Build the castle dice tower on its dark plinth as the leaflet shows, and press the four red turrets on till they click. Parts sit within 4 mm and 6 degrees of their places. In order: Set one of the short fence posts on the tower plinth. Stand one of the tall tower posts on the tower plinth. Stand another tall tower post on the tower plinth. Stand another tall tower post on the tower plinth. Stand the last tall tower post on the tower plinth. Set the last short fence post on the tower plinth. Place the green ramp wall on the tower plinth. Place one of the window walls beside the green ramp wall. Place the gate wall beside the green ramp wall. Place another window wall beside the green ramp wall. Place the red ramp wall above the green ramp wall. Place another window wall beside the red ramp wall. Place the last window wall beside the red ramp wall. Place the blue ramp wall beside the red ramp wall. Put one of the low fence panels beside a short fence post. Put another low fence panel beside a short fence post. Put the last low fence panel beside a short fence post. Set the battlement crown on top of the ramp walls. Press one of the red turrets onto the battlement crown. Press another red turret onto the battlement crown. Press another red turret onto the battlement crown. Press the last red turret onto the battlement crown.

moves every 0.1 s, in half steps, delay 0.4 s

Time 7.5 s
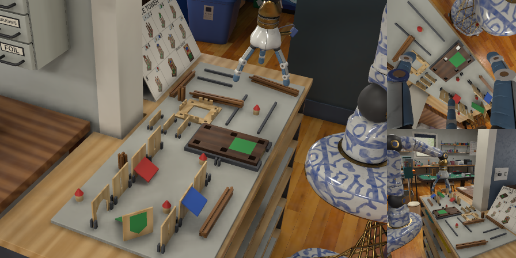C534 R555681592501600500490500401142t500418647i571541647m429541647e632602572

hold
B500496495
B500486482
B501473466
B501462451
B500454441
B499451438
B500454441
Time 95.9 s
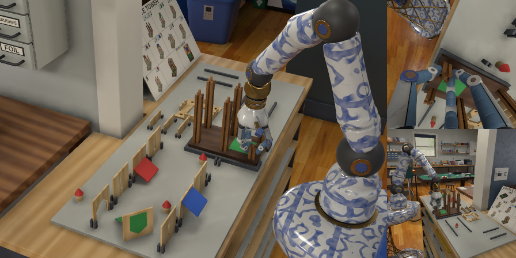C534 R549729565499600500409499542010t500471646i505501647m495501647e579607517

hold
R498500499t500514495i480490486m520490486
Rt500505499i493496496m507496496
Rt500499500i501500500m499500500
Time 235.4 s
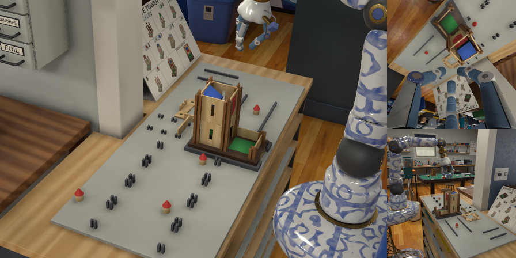C534 R539656592487598516401486504026t500479647i518511646m482510646e607604525

R422588523506516494500
R434600519506516494500e443542539
R445610517506514494500
R453614513506514496500
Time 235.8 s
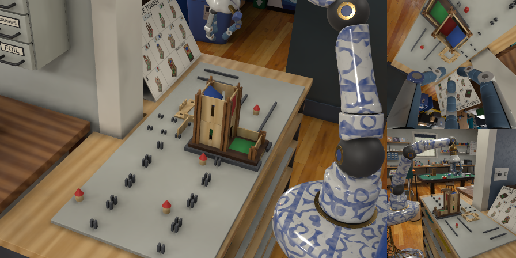C534 R519656598495598519401492515026t500479647i518511646m482510646e593613546

R462616510506514496500
R467618509506512496500
R474620508506510496500
R479620505504510495500e468544525
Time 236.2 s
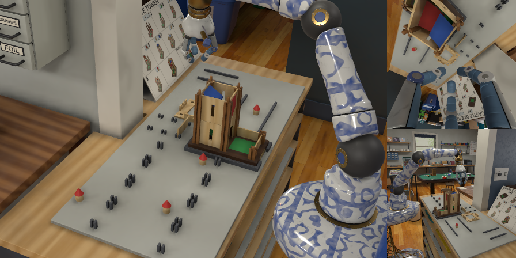C534 R507677602502597523403496525026t500479647i518511646m482510646e580622554

R486618503503510497500e470546525
R488616504505508498500e471544522
R493598502505506498500
R496574499503504499500
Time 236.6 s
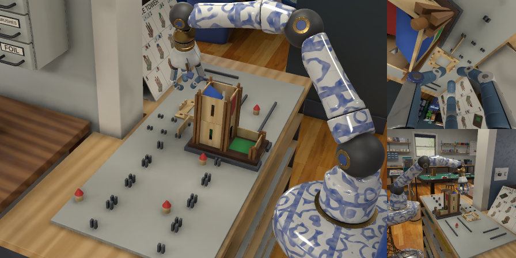C534 R501702604508596526406499533026t500479647i518511646m482510646e572630558

R500540500
R500514500
hold
hold
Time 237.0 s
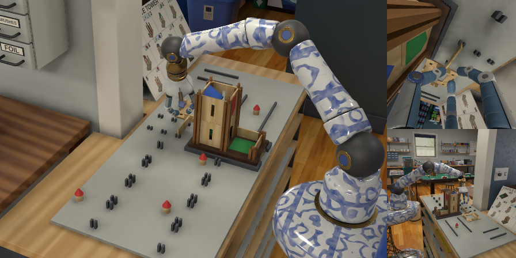C534 R499724604513595528408501539026t500479647i518511646m482510646e566639563

hold
R504520506498500499500
R505542510496498499500
R504548508496498499500
R501538503
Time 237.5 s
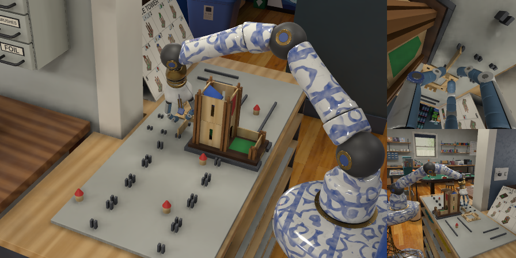C534 R499728604512595528408500539026t500479647i518511646m482510646e564641563

R500522500
hold
hold
hold
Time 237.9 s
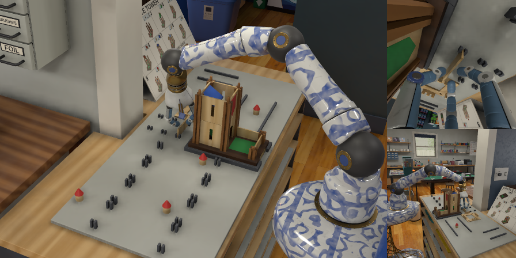C534 R500735605513596526408502538026t500479647i518511646m482510646e563644565

R501500498t500506500i496498500m504498500
R503500499
Rt500506500i496498500m504498500
Rt500506500i496498500m504498500
Rt500506500i496498500m504498500
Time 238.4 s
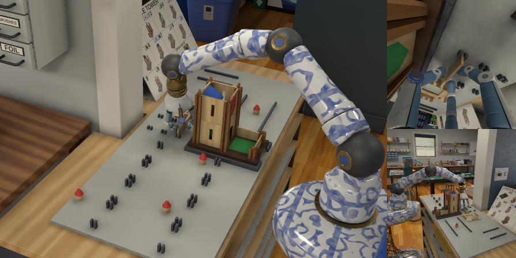C534 R500737605513596526408502538026t500479647i518511646m482510646e563646566

Rt500506500i496497500m504498500
Rt500501499i496497500m505497500
Rt500500499i496497500m505497500
Ri501500500m505497500
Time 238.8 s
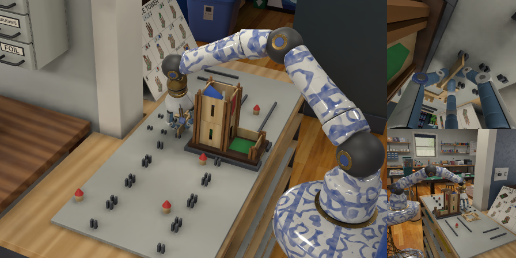C534 R500737605513596526408502538015t500486647i514508646m486508647e563645566

Rm505496499
Rt500505498i494496497m505496497
R500498500t500514493i483490490m516490489
R500488500t500522487i474485481m524485480
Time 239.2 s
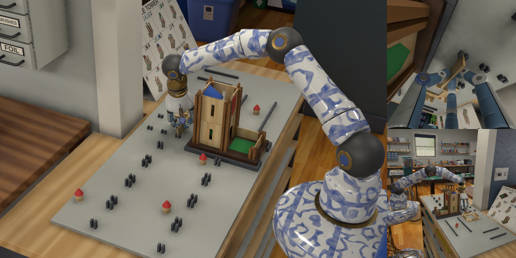C534 R500737605513596526408502538007t500488647i510506647m490506647e563645566

R501474498t500524485i474484479m525484478
R501458498m526484477
R500452500e512484496
R500468500
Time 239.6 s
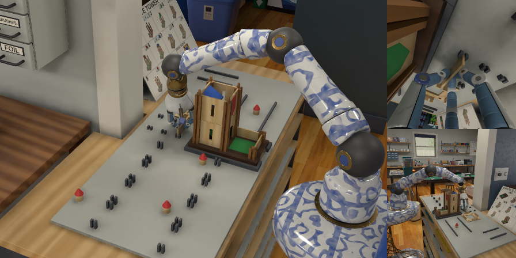C534 R500737605513596526408502538002t500489647i507505645m494504646e563645566

hold
R498498499
hold
R500494500
